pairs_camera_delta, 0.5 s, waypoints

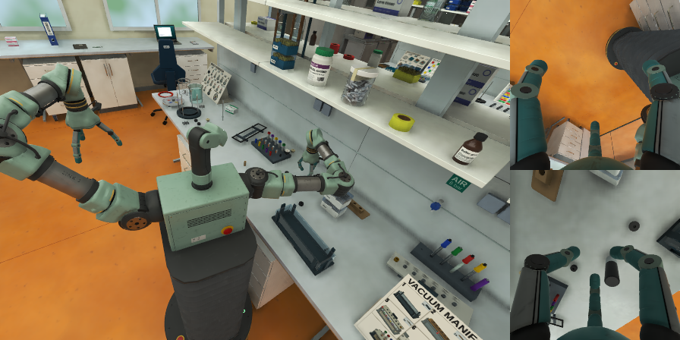R 303 3 1314, 3 70 72, -85 39 -35, 52, tips 0 -34 147, 29 17 147, -29 17 147. L -588 -87 841, -11 76 64, 90 -19 38, 142, tips 0 82 147, 71 -41 147, -71 -41 147. Base. Camera 1903, 11 -76 -64

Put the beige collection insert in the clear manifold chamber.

R: position x=+154 y=+6 z=+75 rotation rx=+1.1 ry=-0.4 rz=-2.8 grip=+1 index index_x=+0 index_y=+0 index_z=+0 middle middle_x=+0 middle_y=+0 middle_z=+0 | L: position x=+0 y=+0 z=+0 | base forward=+0 left=+0 turn_left=+0.0
